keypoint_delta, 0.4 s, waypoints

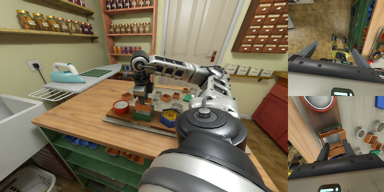R 2 262 406, 8 96 25, 30 -26 92, 44. L -367 -71 -69, 0 100 0, 51 0 86, 110. Base. Head -59 30. Camera 385, 0 49 87, 100 0 0

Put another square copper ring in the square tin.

R500510500499502495501500504 L500500500 B500500500 E500500
